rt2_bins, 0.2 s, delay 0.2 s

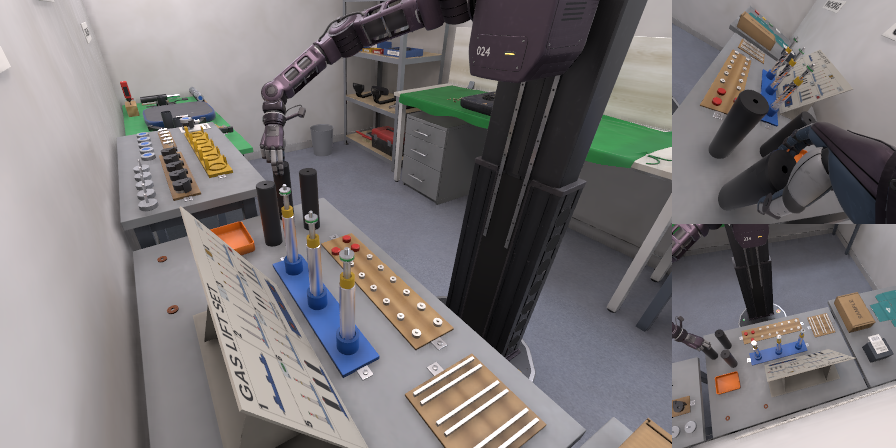R 461 -392 165, 0 0 -100, 53 85 0, 53, tips 13 4 105, 20 71 106, 5 69 105, -8 34 56, -18 33 50. Base. Camera 784 490 561, -42 -73 -54, -86 51 -2

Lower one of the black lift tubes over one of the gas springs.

0 128 128 128 128 128 128 114 128 131 128 127 124 128 128 129 128 128 128 128 128 128 128 128 128 128
